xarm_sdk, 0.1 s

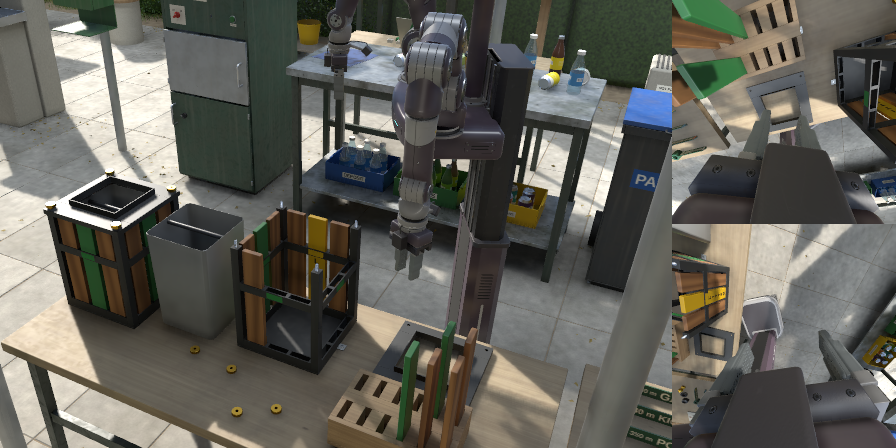R 300 -284 618, 0 0 -100, 0 -100 0, 94. L 140 423 420, 1 0 -100, 59 -81 1, 37. Base. Camera 347 1718 1323, -2 -86 -51, -100 1 2
right.set_servo_cartesian([300.4, -283.6, 617.8, -179.9, 0.1, 0.0])
right.set_gripper_position(850)
left.set_servo_cartesian([140.4, 423.5, 419.9, 179.6, -0.4, 36.3])
left.set_gripper_position(337)
base.move(0.0, 0.0, 0.0)

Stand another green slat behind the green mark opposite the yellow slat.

right.set_servo_cartesian([300.8, -283.0, 618.0, -180.0, 0.1, 0.0])
left.set_servo_cartesian([111.5, 469.3, 420.2, 180.2, -0.2, 45.4])
